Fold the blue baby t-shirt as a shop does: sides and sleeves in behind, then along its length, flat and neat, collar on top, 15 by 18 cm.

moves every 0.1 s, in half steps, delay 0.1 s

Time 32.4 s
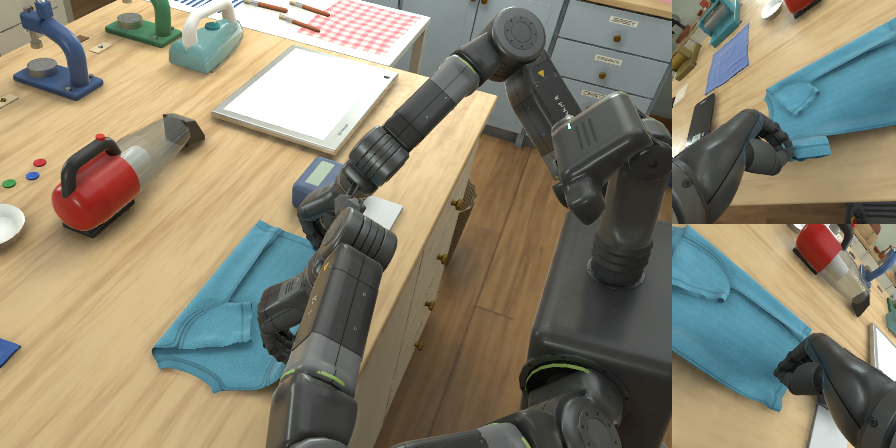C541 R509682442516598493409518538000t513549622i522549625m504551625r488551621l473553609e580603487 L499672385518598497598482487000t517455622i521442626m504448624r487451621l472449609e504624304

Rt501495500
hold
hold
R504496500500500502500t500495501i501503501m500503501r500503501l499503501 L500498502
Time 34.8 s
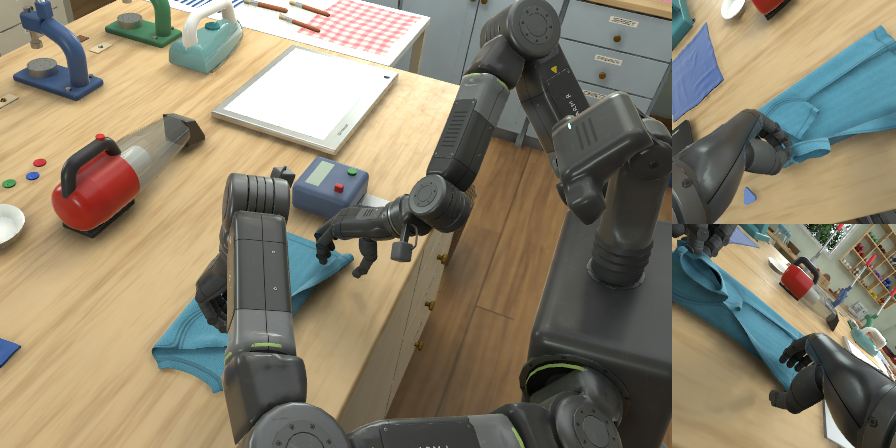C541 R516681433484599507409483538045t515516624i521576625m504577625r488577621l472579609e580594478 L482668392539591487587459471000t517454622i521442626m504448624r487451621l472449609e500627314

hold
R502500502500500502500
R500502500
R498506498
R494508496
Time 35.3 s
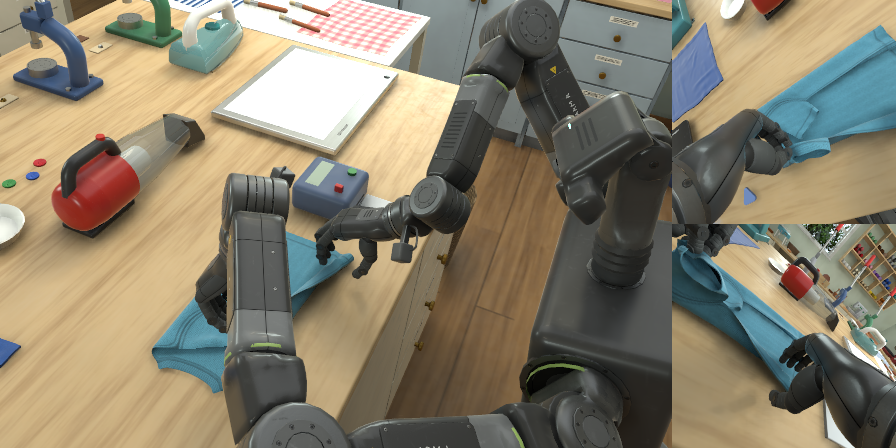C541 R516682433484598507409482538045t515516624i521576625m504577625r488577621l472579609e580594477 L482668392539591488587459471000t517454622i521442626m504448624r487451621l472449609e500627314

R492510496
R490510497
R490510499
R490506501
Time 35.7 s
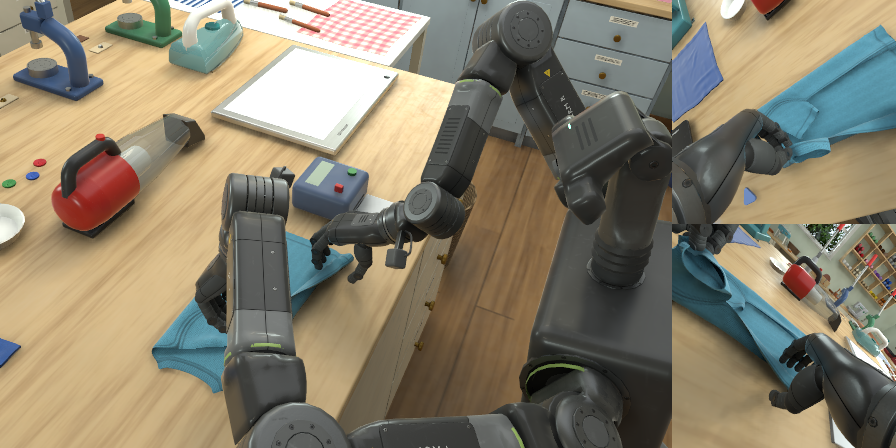C541 R514684432484598507409482538045t515516624i521576625m504577625r488577621l472579609e577596476 L482668392539591488587459471000t517454622i521442626m504448624r487451621l472449609e500627314

R488504501
R486500503
R486500505
R484498507
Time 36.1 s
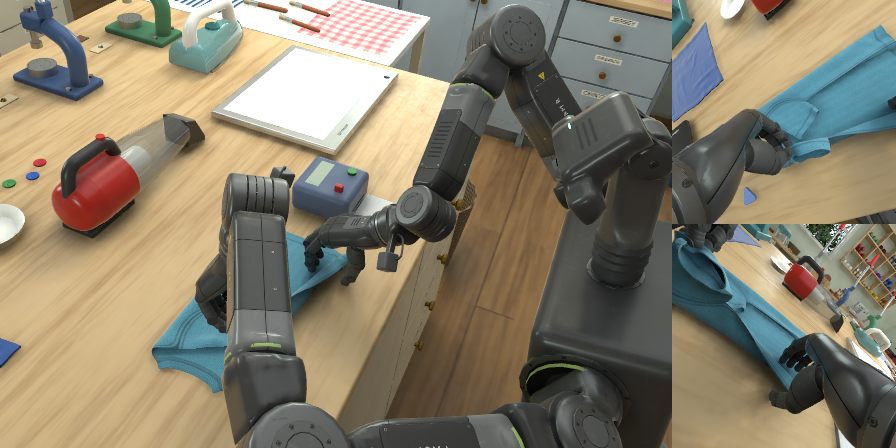C541 R511685432484598507409482538045t515516624i521576625m504577625r488577621l472579609e575597476 L482668392539591488587459471000t517454622i521442626m504448624r487451621l472449609e500627314

R484498509
R484498509
R488498507
hold
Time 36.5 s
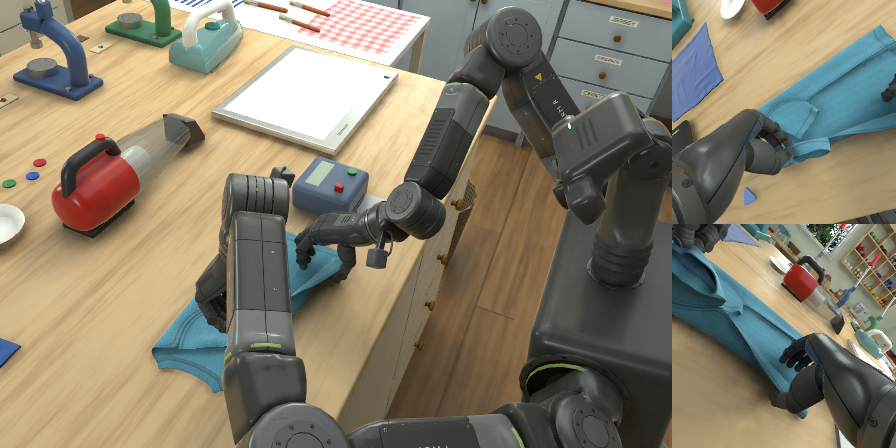C541 R507686434484598507409482538045t515516624i521576625m504577625r488577621l472579609e574599477 L482668392539591488587459471000t517454622i521442626m504448624r487451621l472449609e500627314

R500498502
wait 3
Rt500503500i500498500m500497500r500497500l500498500
R502498500500500498500t500505500i500495500m500495500r500495500l500496500
R500496502m500495500l500496500
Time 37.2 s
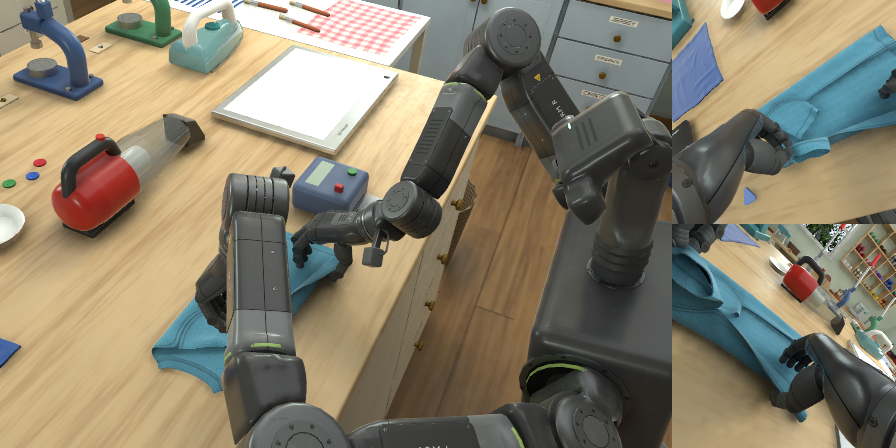C541 R506686434483598507409482538045t515517624i521576625m504577625r488577621l472579609e574599477 L482668392539591488587459471000t517454622i521442626m504448624r487451621l472449609e500627314

Rt500504500i500495500m500495500r500495500l500495500
R502494502t500504500i500495500m500495500r500495500l500495500
R502494500t500504500m500495500r500495500l500495500
R502492500498500496500t500504500i500495500m500495500r500495500l500495500
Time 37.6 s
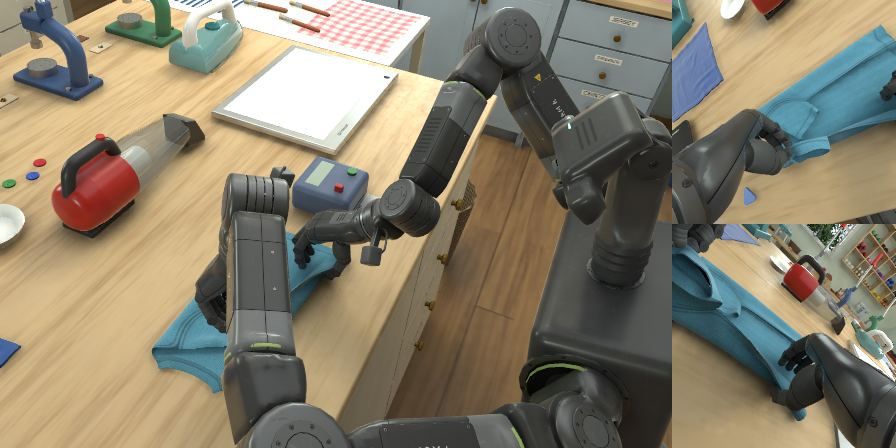C541 R506685434484599507409483538033t515522624i521570625m504570625r488570621l472573609e574599477 L482668392539591488587459471000t517454622i521442626m504448624r487451621l472449609e500627314

R502492502498500494500t500504500i500495500m500495500r500495500l500495500
R502490502498500494500t500504500m500495500r500495500l500495500
R502490502498500494500t500504500i500495500m500495500r500495500l500495500
R502490502498500494500t500504500i500495500m500495500r500495500l500494500
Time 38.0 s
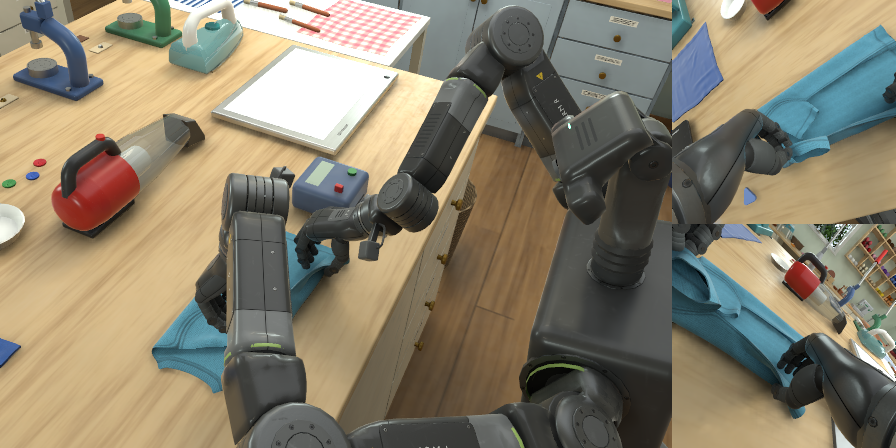C541 R506684434488599505408487538022t515527624i521564625m504564625r488564622l472567609e575598477 L482668392539591488587459471000t517454622i521442626m504448624r487451621l472449609e500627314

R502492502496500494500t500505500i500495500m500495500r500495500l500494500e506496500
R502492502496500492500t500505500i500495500m500495500r500495500l500494500
R500492502495500490500t500505500i500495500m500495500r500495500l500494500
R500494502498500492500t500505500i500495500m500495500r500495500l500494500
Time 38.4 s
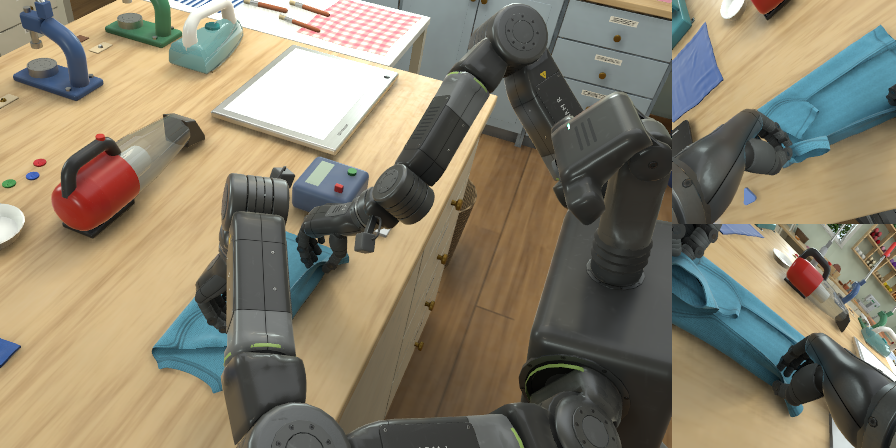C541 R506683435493600503408492538011t515532624i521559625m504558625r488558622l472560609e576597478 L482668392539591488587459471000t517454622i521442626m504448624r487451621l472449609e500627314

R502496502498500494500t500505500i500495500m500495500r500495500l501494500
Rt500505500i500495500m500495500r500495500l501494500
Rt500505500i500494500m500495500r500495500l501495500
Rt500506500i500494499m500494500r500495500
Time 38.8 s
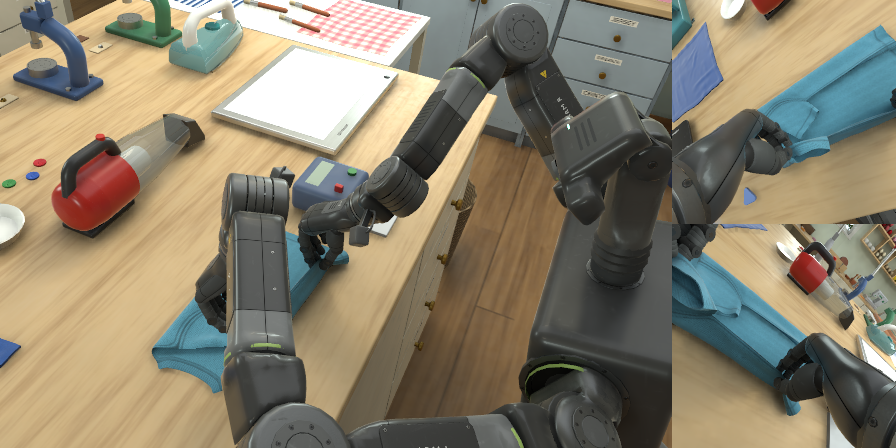C541 R506682435497600501408497538000t515537625i521553626m504552626r487552622l472553610e577598478 L482668392539591488587459471000t517454622i521442626m504448624r487451621l472449609e500627314

Rt500507499
Rm500498499
Rt501512496i499493497m501496497
Rt501517494i498490496m501495497
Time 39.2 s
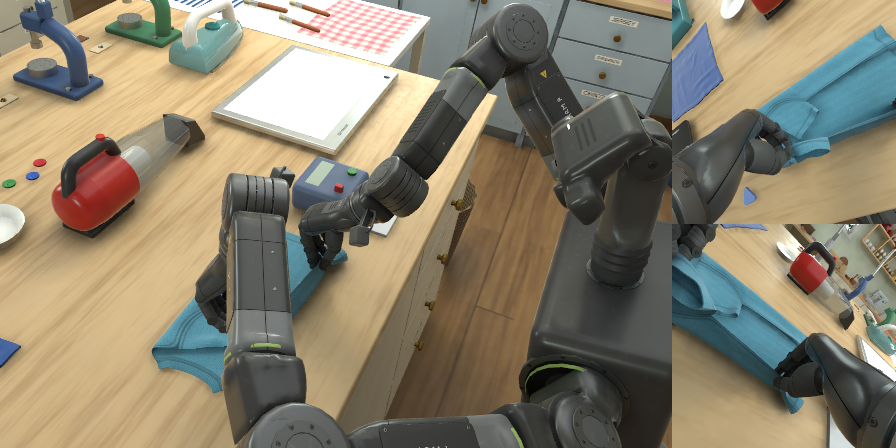C541 R506682435497600501408497538000t515537626i522551626m503549627r487547622l473549610e577598478 L482668392539591488587459471000t517454622i521442626m504448624r487451621l472449609e500627314

Rt501519493i498488495m501494497
hold
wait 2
R500496502500500498500 L500498502498500500500
R500494502498500496500 L498498504498502498500
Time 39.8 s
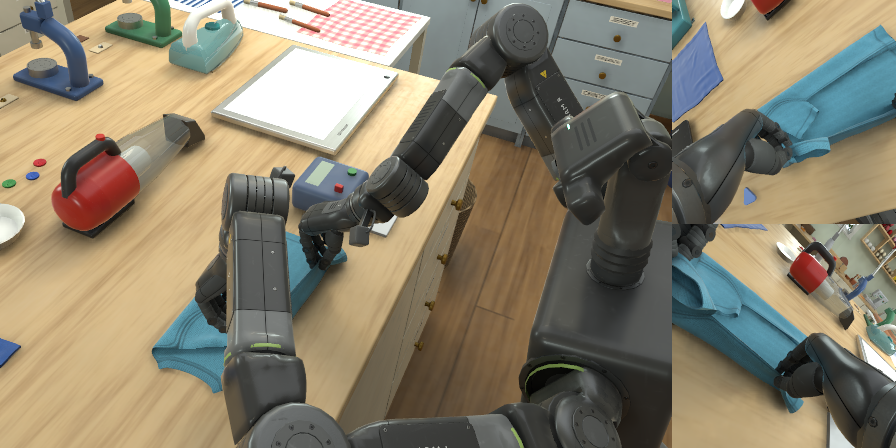C541 R506682435497600501408497538000t515538625i521552626m504549626r487547622l473549610e577598478 L482668392539591487587459471000t517454622i521442626m504448624r487451621l472449609e500627314

R498492502496500492500 L492498504498504496500
R496492504495500488500 L488500507498504494500
R494490504493500484500 L484500509496506494500
R490488505493500482500 L483502511496508492500e493498524
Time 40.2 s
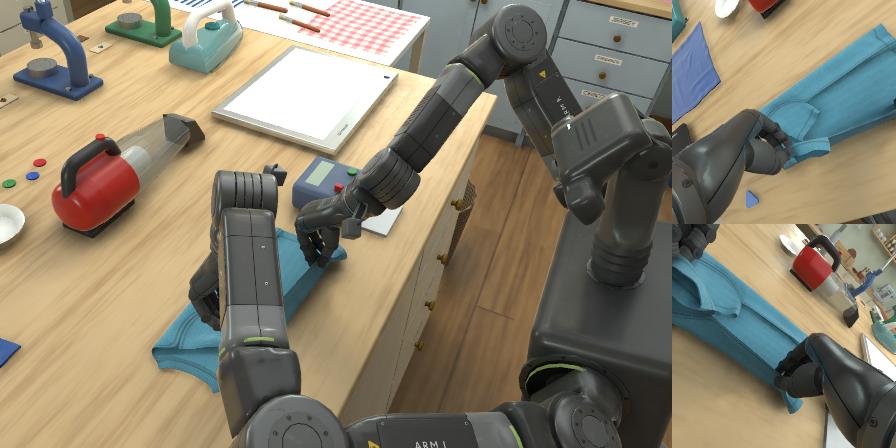C541 R506681435503600499408503538000t515538625i521552626m504549626r487547622l473549610e577598479 L480668393541590485585457470000t517454622i521442626m504448624r487451621l472449609e499627316

R488488507491500479500 L479502511495508490500e494498528
R486490507491500477500 L477504513495508490500e494502530
R484492509488500475500 L475508514493508490500
R483494509488500475500 L475510514493510490500
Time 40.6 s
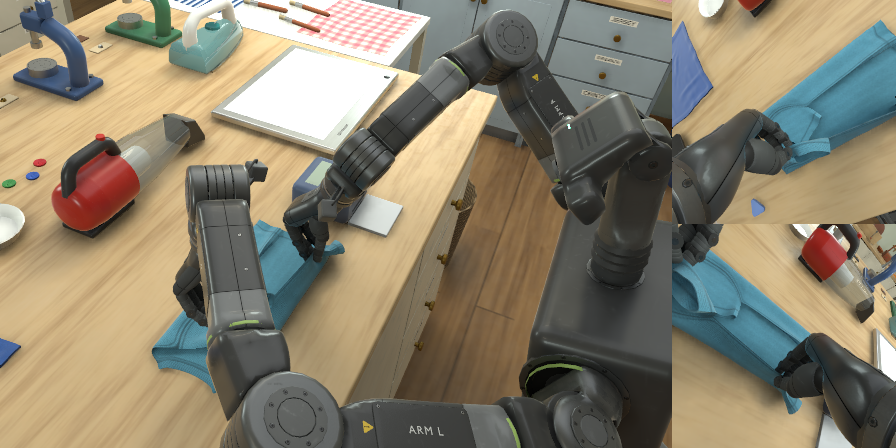C541 R503679436520598492410521538000t515538625i521552626m504549626r487547622l473549610e574602480 L475669395546586479579449467000t517454622i521442626m504448624r487451621l472449609e498627322

R483498511488500473500 L475512512493510488500
R481500509488500473500 L477512511495510488500
R481504509488500473500 L479512511495510488500
R483506509488500473500 L479514511493510488500i498519492m501507497
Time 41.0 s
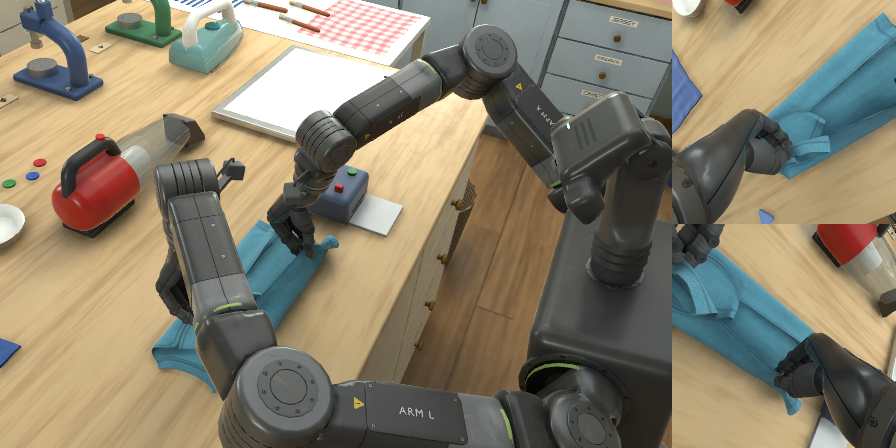C541 R499679438538591484416542535000t515539625i522552626m504549626r487547622l473549610e568608480 L470672397552581472572441463000t517454622i521442626m504448624r487451621l472449609e496629330

R484508509490500475500 L479516511493510490500
R484508509491500477500 L481516511493510490500
R486508507491500479500 L484514509496510492500m500507497
R488510505491500479500 L488514507496508492500
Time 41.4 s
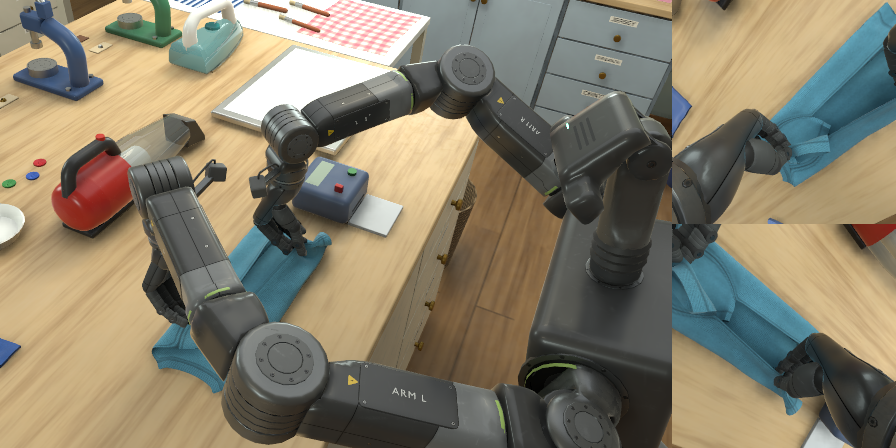C541 R496680439554581477425559531000t515539625i522552626m504549626r487547622l473549610e561616477 L465675399556575465564434461000t516454622i518443626m505448624r487451621l472449609e495632339

R490510505493500482500 L490512505496506494500
R494508504495500486500 L492510506498504494500
R498504504495500490500 L496506504498504496500
R500502502498500494500 L500504502
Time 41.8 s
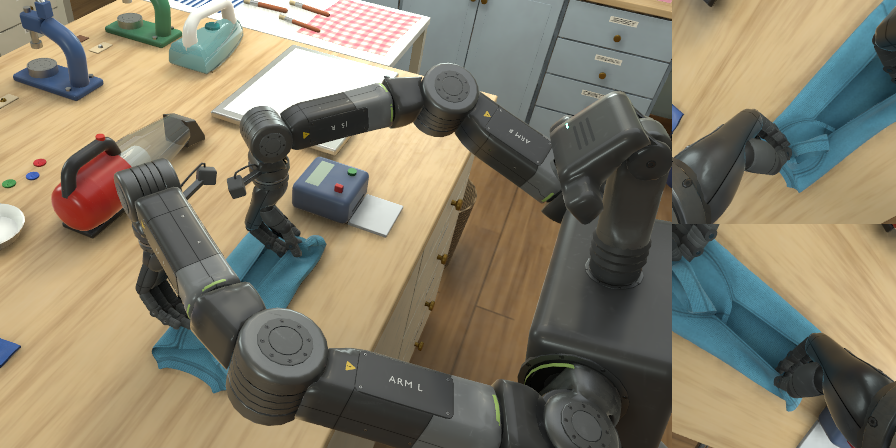C541 R494682440564572474433569528000t515539625i522552626m504549626r487547622l473549610e555622473 L463678400558571461559430460000t516454621i518442626m504448624r487451621l472449609e495634346

L502500500498502500500
L502498500
L502498500500500500500
hold
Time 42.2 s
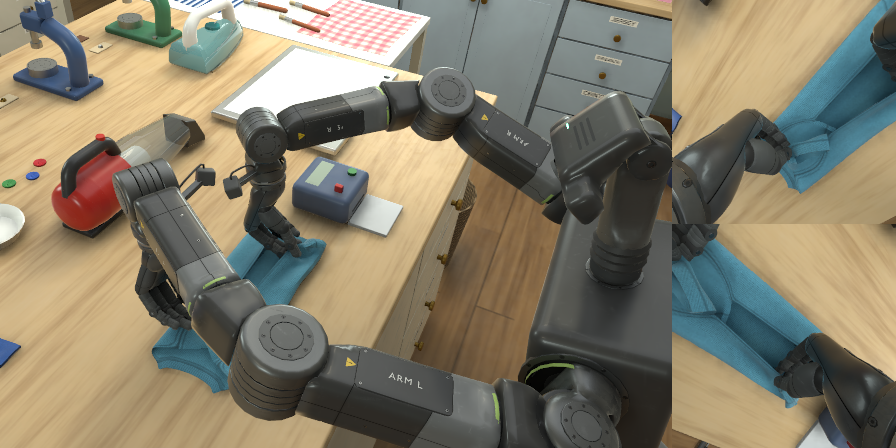C541 R494683440565571473434570527000t515539625i522552626m504549626r487547622l473549610e554624472 L462678400558571459559429460000t516454621i518443626m504448624r487451621l472449609e496634348

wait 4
Rt501517494i499489496m500496498r500501500l499501500
R502496502500500504500t501506497i499499499m500504499r499508501l498508501 L502496500502500498500
R502496502502500508500t500492499i499512501m500515500r499518501l498516501
R502494502505500512500t500485500i499518500m500520500r499520500l500524500
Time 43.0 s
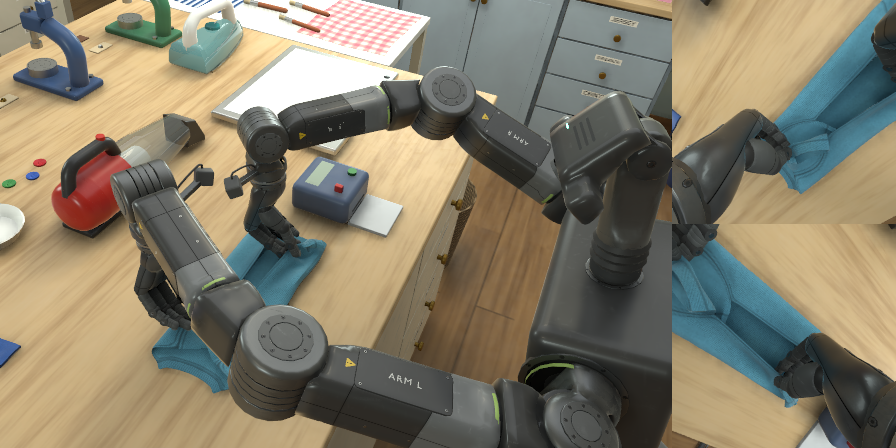C541 R494682440564572473433569528000t515539625i522553626m504551625r487551622l471553610e554624472 L462678400559571460558429460000t516454621i518442626m504448624r487451621l472449609e495635348

R500494502507500516500t500482500i500518499m500517500r501513499l501517499e512478507 Le500502506
R500494504507502518500t500489500i500510499r501508499l502508499 L504498500
R498496504507502518500r501505500l501502499
R498496504507500518500 L504498500
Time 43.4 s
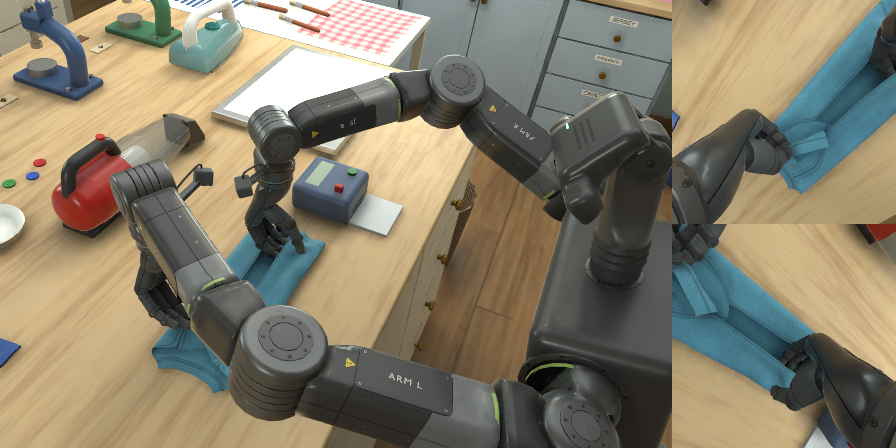C541 R493682441555580477426560531032t515523624i521570625m504570625r487568622l472573610e557619475 L462678400559571460558429460000t516454621i518442626m504448624r487451621l472449609e495635348

R496494506507500520500 L506498500
R494494506507500520500t500501500
R494494508509500519500 L508498498
R494494508509500519500 L508498498
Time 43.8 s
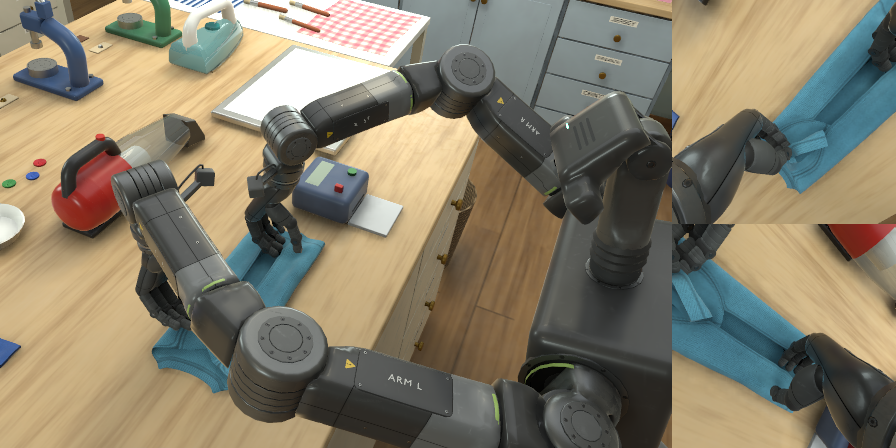C541 R491682442544588481419548534032t515523624i521571626m504570625r488571622l472573609e561616477 L463679400559571460558429460000t516454621i518442626m504448624r487451621l472449609e495635347

R496490508507500520500 L508498498
R498488508507500520500 L508496498
R499484510507500520500 L508496498
R499480512507500520500 L510498497
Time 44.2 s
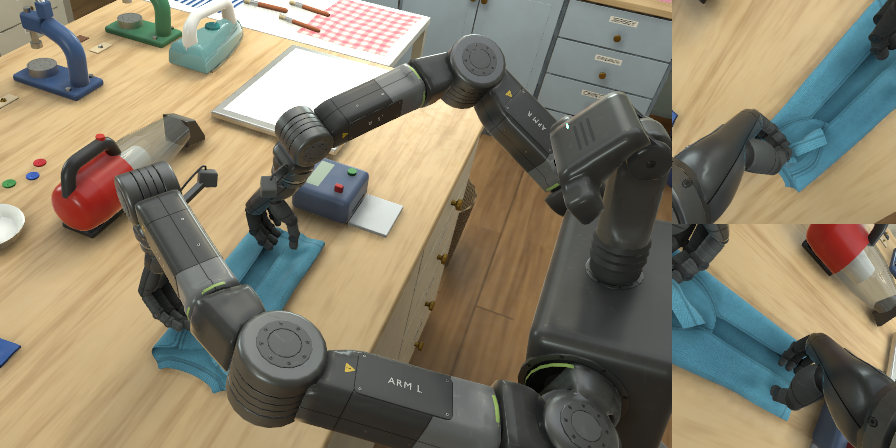C541 R490681444533593486414536536032t515523624i521571626m504570625r488571622l472573609e565612479 L464679400559571460558429460000t516454621i518442626m504448624r487451621l472449609e495635346

R499476514507500518500 L510498497
R501476514507500518500e518476501 L508498498
R501478510507500516500 L506498498
R503478510507500514500 L506498498
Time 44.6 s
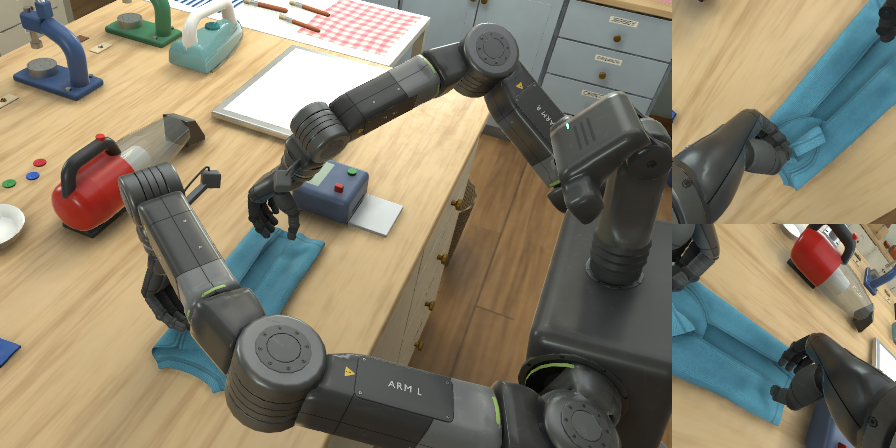C541 R488676447519598492410521538032t515523624i521571626m504570625r488571622l472573609e569608481 L465679399559571460558429460000t516454621i518442626m504448624r487451621l472449609e495635344

R502484508505500510500
R502488506502500506500 L504498500
hold
hold
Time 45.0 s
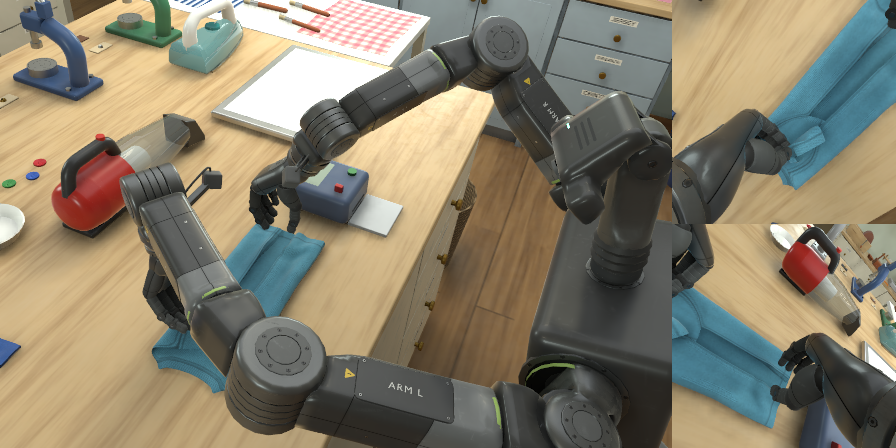C541 R488674448513599494409515538032t515523624i521571626m504570625r488571622l472573609e572605481 L466679399559571460558429460000t516454621i518442626m504448624r487451621l472449609e495635344

R502498500
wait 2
L502498500500500504500t502483492i502514494m500503498r500497501l499497501
L500498500502500506500t500504500i502498499m500489501r499487502l497486503
L500496500504500508500t499529503i503485500m500473501r499470502l498475502
L498496502507500510500t498535504i502480500m500469501r500468500l500473500
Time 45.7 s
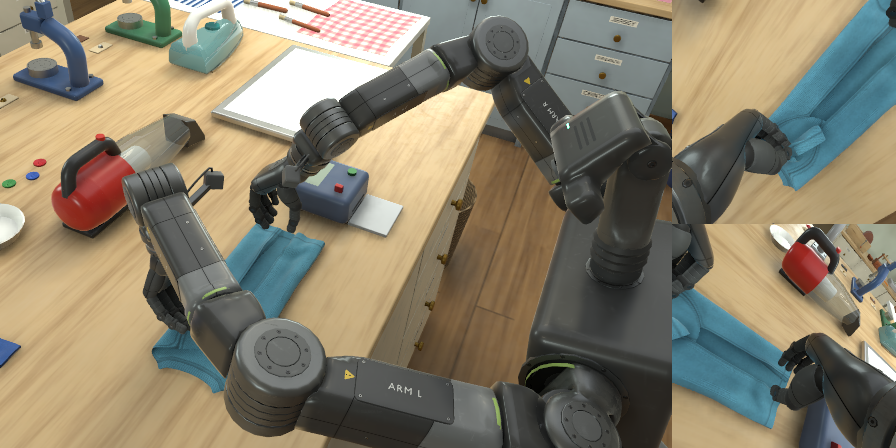C541 R488674449513599494409514538032t515523624i521571626m504570625r488571622l472573609e572604481 L465679399557572461559431459000t517453621i519441626m504447624r487447622l471445610e495635343

L496498502509500512500t499534502i501479500r501478498l501481499e501494480
L496498500509500514500t499517500i501485500r501490498l501489498
L496496500509498514500i500492500l502493498
L496496502509498514500
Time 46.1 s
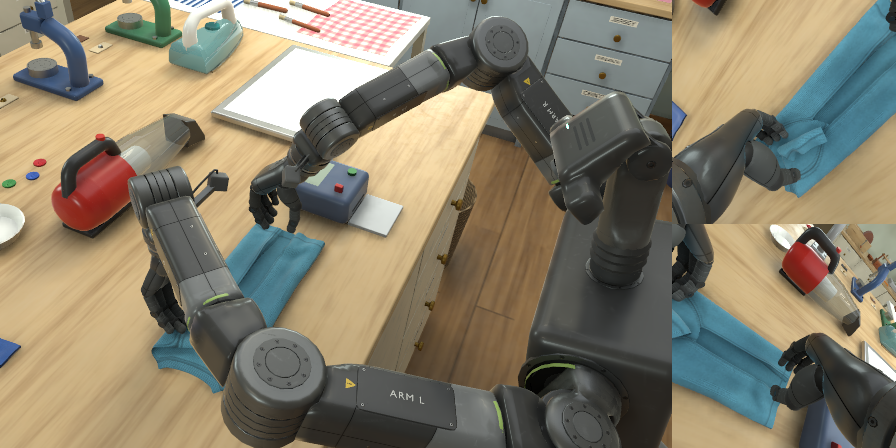C541 R488674449513599494409515538032t515523624i521571626m504570625r488571622l472573609e572605481 L464679400551578465564438456056t515489625i521419625m504416625r487417622l470418611e495633339

L494496502511498515500
L494496502511496517500
L496494502511496517500
L498494502511496517500
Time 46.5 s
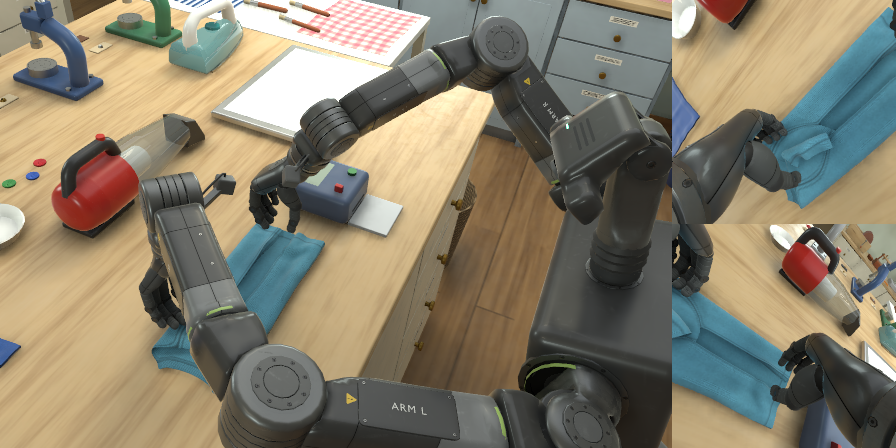C541 R488674449513599494409514538032t515523624i521571626m504570625r488571622l472573609e572605481 L462679400543586471572448453060t515491624i521416626m504416625r487415622l472413609e495633333

L500492500513496519500
L502488498513494519500
L502482496513494521500
L502480496513492523500e508490463
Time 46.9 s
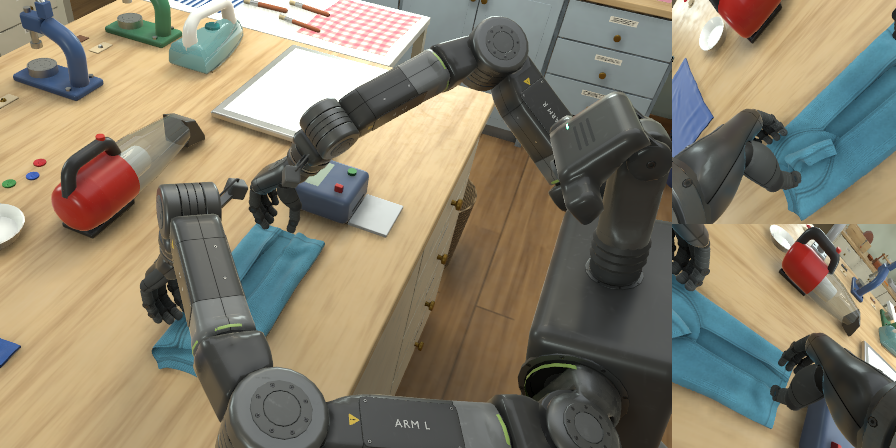C541 R488674449513599494409515538032t515523624i521571626m504570625r488571622l472573609e572605481 L461678401532593481579463451060t515491624i521416626m504416625r487415622l472413609e495633326

L504476496513492523500e510484465
L504474496513492523500e510490465
L504474498511494521500
L504480498509494517500
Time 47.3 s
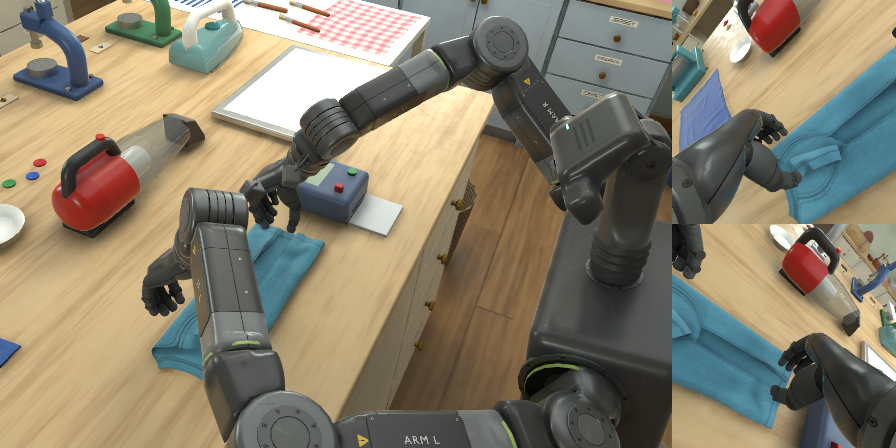C541 R488674449513599494409514538032t515523624i521571626m504570625r488571622l472573609e572605481 L460674400517598491586481453060t515491624i521416626m504416625r487415622l472413609e497630318

L502484498507496514500
L502488500505498510500
L502492500
hold
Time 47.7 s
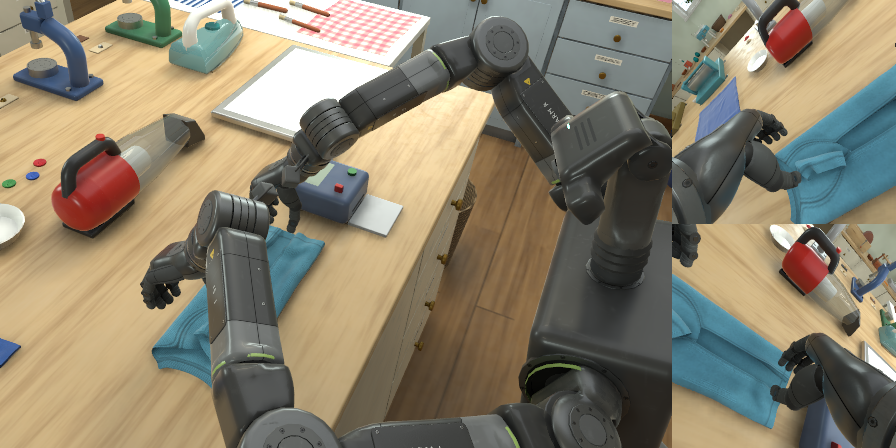C541 R488674449513599494409515538032t515523624i521571626m504570625r488571622l472573609e572605481 L460671400507600497589493455060t515491624i521416626m504416625r487415622l472413609e499630314

hold
hold
L508498500502500504500
L514502501504502508500
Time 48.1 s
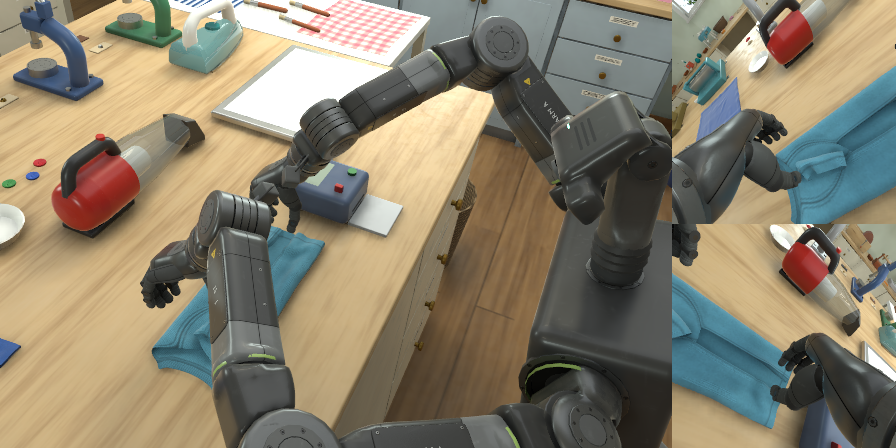C541 R488674448513599494409515538032t515523624i521571626m504570625r488571622l472573609e572605481 L460671400506600497589493455060t515491624i521416626m504416625r487415622l472413609e499630314

L522506501507506514500
L528510498509510517500
L532512498509512519500
L532516500511514519500
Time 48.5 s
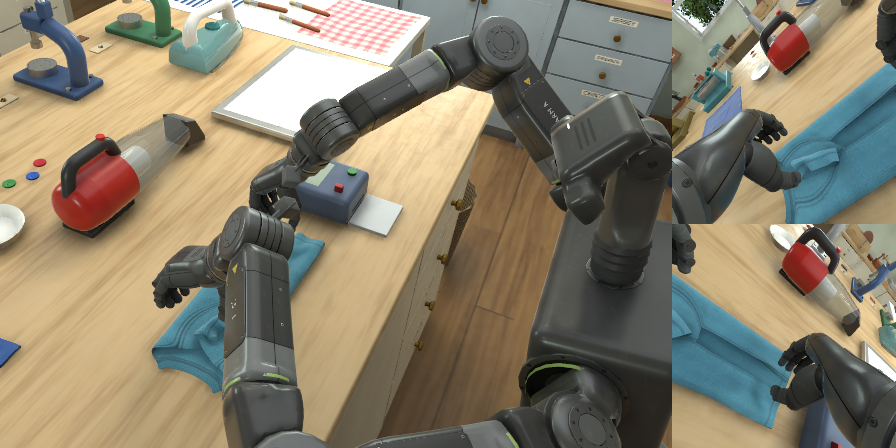C541 R488674449513599494409515538032t515523624i521571626m504570625r488571622l472573609e572605481 L464672400496600502587505451060t515491624i521416626m504416625r487415622l472413609e500632309

L526518502511512517500
L522518501511510515500
L516520501509508512500
L512522501506508508500
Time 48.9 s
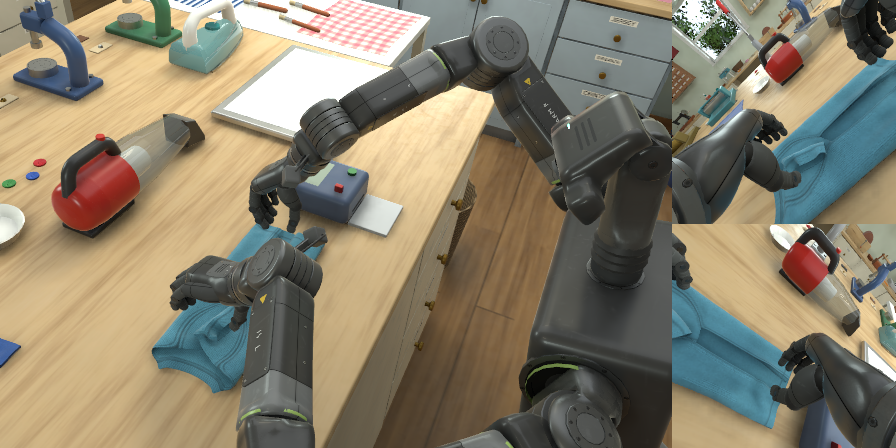C541 R488674448513599494409514538032t515523624i521571626m504570625r488571622l472573609e572605481 L468676400484598511581519445060t515491624i521416626m504416625r487415622l472413609e501636303

L508522504504506506500e502510494
L504518504502504504500
L500508504
L498502506
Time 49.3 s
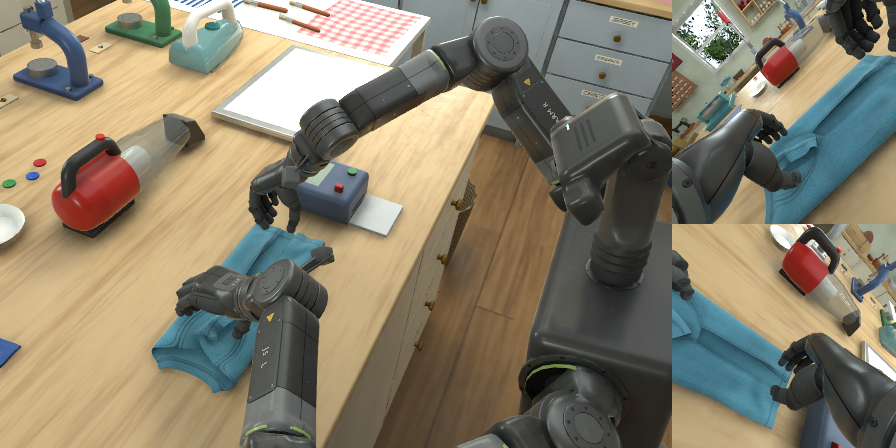C541 R488674448513599494409515538032t515523624i521571626m504570625r488571622l472573609e572605481 L469681401481597514578524442060t515491624i521416626m504416625r487415622l472413609e502639301

L492498508
L489498511500500502500
L487498511
L487498511
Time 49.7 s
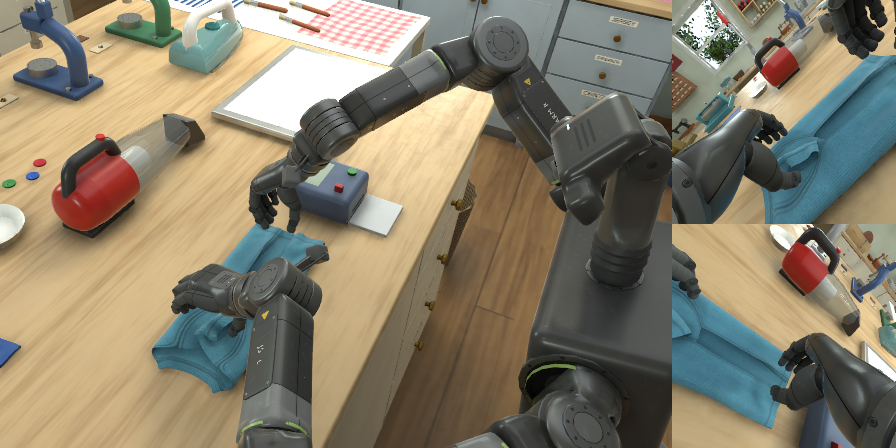C541 R488674448513599494409514538032t515523624i521571626m504570625r488571622l472573609e572605481 L467681403480597514578524442060t515491624i521416626m504416625r487415622l472413609e501639302

L487494511
L487492511
L487490511
L487490511
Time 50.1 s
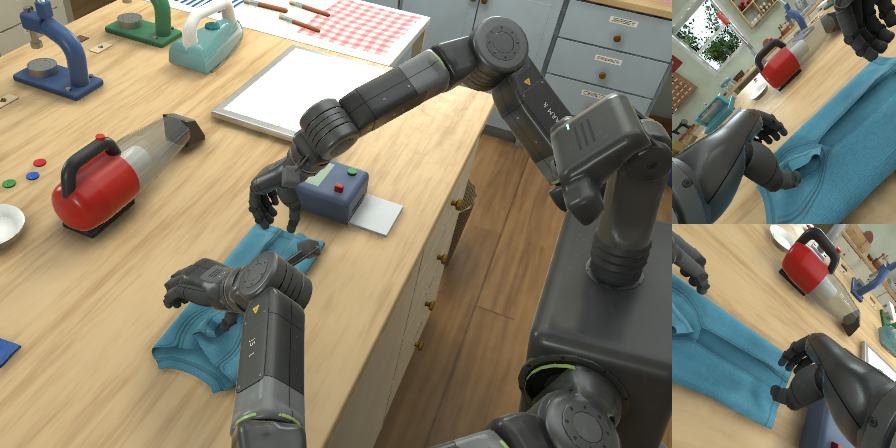C541 R488674448513599494409514538032t515523624i521571626m504570625r488571622l472573609e572605481 L464680405480597514578524442060t515491624i521416626m504416625r487415622l472413609e500639304

L487490513
L487488511
L485490511
L485492511
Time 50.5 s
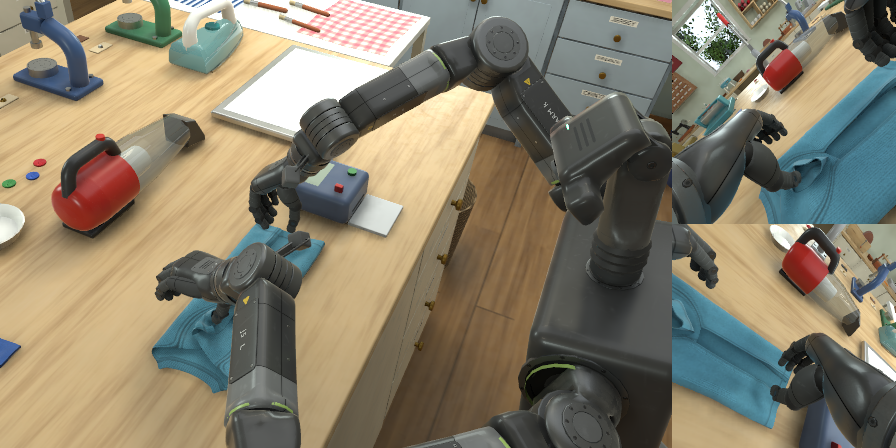C541 R488674449513599494409514538032t515523624i521571626m504570625r488571622l472573609e572605481 L460679407480597514578524442060t515491624i521416626m504416625r487415622l472413609e499638307

L485496513
L483498513e495496516
L481500513e495496516
L481498513
